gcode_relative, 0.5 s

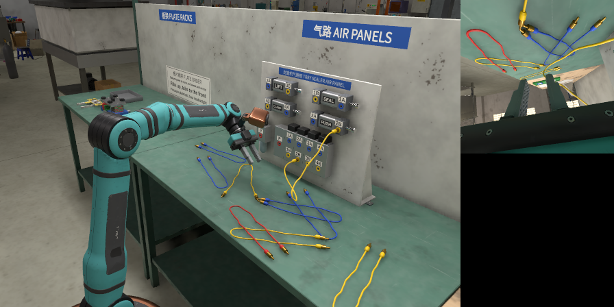R 651 237 1005, 26 -75 -61, 95 33 0, 28. Base. Camera 214 -944 1597, 25 88 -41, 96 -28 0

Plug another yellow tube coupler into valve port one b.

G91 G1 X3.2 Y-4.3 Z-71.7 A-0.3 B0.1 C-18.2 S28.3
